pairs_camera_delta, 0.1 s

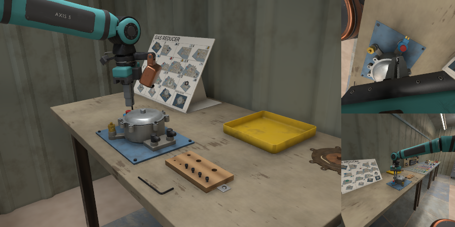R -132 -37 958, 5 94 34, 26 -34 90, 7. Base. Camera 383, -5 -94 -34

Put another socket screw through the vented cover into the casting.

position x=+0 y=+1 z=+1 rotation rx=-1.1 ry=+0.2 rz=-0.3 grip=-3
